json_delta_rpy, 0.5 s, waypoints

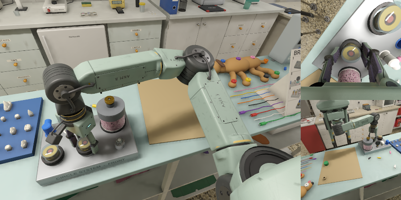R 516 349 78, 0 0 -100, 68 73 0, 59. Base. Camera 192 255 558, 68 -24 -69, -28 -96 5

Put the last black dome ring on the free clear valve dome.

{"arm": {"position": {"x": 1.2, "y": 1.3, "z": -0.7}, "rotation": {"roll": -0.5, "pitch": -0.1, "yaw": -61.3}, "grip": 0.43}, "base": {"forward": 0.7, "left": -0.2, "turn_left": 0.0}}
